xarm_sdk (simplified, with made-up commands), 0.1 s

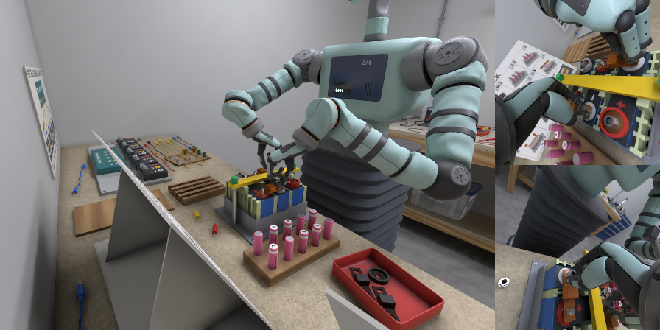R 369 -53 122, 0 0 -100, -83 55 0, 2, tips 12 28 104, 13 49 105, 6 37 60. L 423 51 120, -1 0 -100, -85 53 1, 1, tips 13 -29 104, 14 -50 105, 5 -37 60. Base. Camera 832 476 378, -55 -76 -34, -81 58 2
right.set_servo_cartesian([368.8, -52.6, 122.1, 180.0, 0.0, -123.6])
right.set_gripper_position(23)
right.move_thumb(12.3, 28.5, 104.2)
right.move_index(13.5, 49.5, 104.9)
right.move_middle(5.6, 37.1, 60.4)
left.set_servo_cartesian([422.9, 51.0, 119.7, 179.7, -0.1, -122.3])
left.set_gripper_position(16)
left.move_thumb(13.0, -29.2, 103.9)
left.move_index(14.1, -49.7, 104.9)
left.move_middle(5.5, -36.9, 60.1)
base.move(0.0, 0.0, 0.0)

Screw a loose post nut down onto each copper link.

right.set_servo_cartesian([368.8, -52.9, 121.5, 179.9, -0.3, -149.3])
right.set_gripper_position(0)
right.move_thumb(13.8, 40.1, 100.7)
right.move_index(15.1, 40.0, 101.6)
right.move_middle(5.6, 37.1, 57.5)
left.set_servo_cartesian([423.1, 50.9, 120.0, 179.7, -0.2, -143.9])
left.set_gripper_position(6)
left.move_thumb(14.0, -44.1, 98.0)
left.move_index(15.7, -36.3, 99.4)
left.move_middle(5.5, -36.8, 58.4)
